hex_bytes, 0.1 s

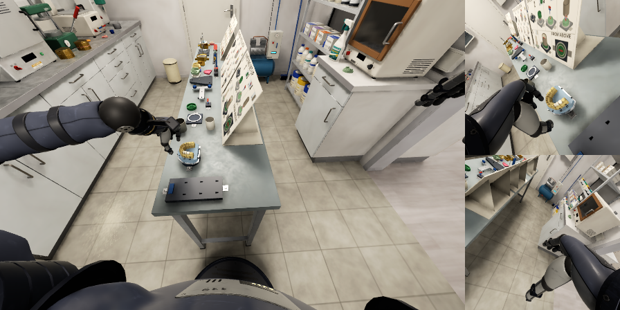R 411 182 248, 0 100 0, 10 0 99, 96, tips 15 -12 123, 21 106 124, 4 106 125, -13 107 122, -28 104 102. L -203 392 377, 0 100 0, -17 0 -98, 30, tips 15 -16 124, 15 -78 126, 6 -44 75, -10 -40 66, -22 -39 60. Base. Head 6 50. Camera 530, 0 77 64, 100 0 0

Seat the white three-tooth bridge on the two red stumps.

8008008008008008000008008008008008008008008008008008008008008008007A68677D3800800800AEA800800800800800800800800800800800800800800800800800800800800
